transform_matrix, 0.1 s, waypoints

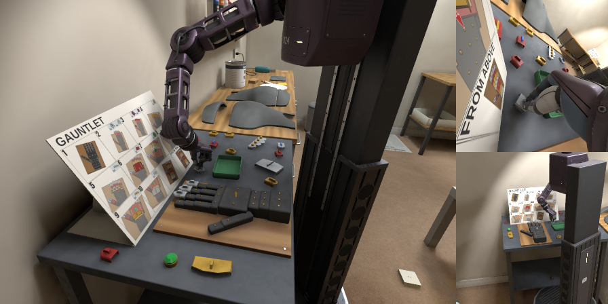R 333 -169 27, 0 0 -100, -86 -51 0, 0, tips 12 31 105, 13 46 106, 5 37 62, -8 34 56, -18 32 50. Base. Camera 465 569 478, -27 -84 -47, -95 30 2
matrix: 0.506 -0.863 -0.002 0.333 -0.863 -0.506 -0.002 -0.169 0.001 0.003 -1.000 0.027; gripper: 0.000; thumb: 0.012 0.031 0.105; index: 0.013 0.046 0.106; middle: 0.005 0.037 0.062; ring: -0.008 0.034 0.056; little: -0.018 0.032 0.050
base: 0.000 0.000 0.000

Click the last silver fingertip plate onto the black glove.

matrix: 0.499 -0.867 0.001 0.333 -0.867 -0.499 -0.002 -0.169 0.002 0.001 -1.000 0.029; thumb: 0.013 0.040 0.102; index: 0.015 0.040 0.103; middle: 0.005 0.037 0.058; ring: -0.008 0.034 0.052; little: -0.017 0.033 0.047
base: 0.001 0.000 0.000
